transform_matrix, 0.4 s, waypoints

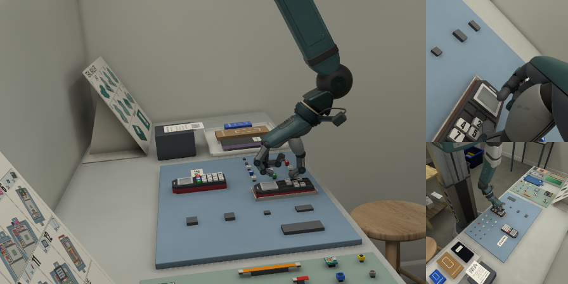R 415 50 846, 9 1 -100, 99 10 9, 20, tips 17 20 112, 17 68 107, 6 43 74. Camera 461 1191 1249, 8 -96 -26, -99 -5 -9
matrix: -0.101 0.991 0.088 0.415 0.995 0.101 0.006 0.050 -0.003 0.088 -0.996 0.846; gripper: 0.020; thumb: 0.017 0.020 0.112; index: 0.017 0.068 0.107; middle: 0.006 0.043 0.074

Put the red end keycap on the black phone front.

matrix: 0.219 0.975 0.032 0.393 0.972 -0.215 -0.095 -0.100 -0.086 0.052 -0.995 0.851; gripper: 0.015; thumb: 0.017 0.027 0.106; middle: 0.007 0.044 0.074
